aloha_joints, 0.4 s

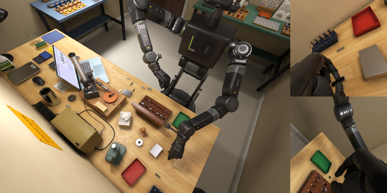R joints 130 34 -146 118 17 15 62, 395 -57 980, 20 23 -95, -7 97 22, 2, tips 15 34 124, 16 60 126, 6 43 74, -10 40 66, -21 39 59. L joints 58 20 -57 55 25 -56 48, 683 209 802, 6 1 -100, -98 -20 -7, 0, tips 17 -35 106, 19 -55 108, 7 -45 63, -10 -43 55, -22 -42 51. Torso joints 303. Base. Camera 926 139 1712, -45 -29 -84, -59 80 4
[1.018, 0.354, -0.992, 0.964, 0.428, -0.982, 0.831, 0.00, 0.017, -0.035, 0.106, 0.019, -0.055, 0.108, 0.007, -0.045, 0.063, -0.010, -0.043, 0.055, -0.022, -0.042, 0.051, 2.264, 0.597, -2.557, 2.062, 0.297, 0.261, 1.079, 0.02, 0.015, 0.034, 0.124, 0.016, 0.060, 0.126, 0.006, 0.043, 0.074, -0.010, 0.040, 0.066, -0.021, 0.039, 0.059, 0.303, 0.000, 0.000, 0.000]

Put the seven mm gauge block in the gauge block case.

[1.021, 0.355, -0.991, 0.967, 0.430, -0.987, 0.830, 0.00, 0.018, -0.040, 0.103, 0.020, -0.049, 0.104, 0.007, -0.045, 0.063, -0.011, -0.044, 0.055, -0.021, -0.041, 0.051, 2.303, 0.632, -2.559, 2.049, 0.157, 0.355, 1.251, 0.02, 0.015, 0.034, 0.124, 0.015, 0.059, 0.126, 0.006, 0.043, 0.074, -0.010, 0.040, 0.065, -0.021, 0.039, 0.059, 0.303, 0.000, 0.000, 0.000]
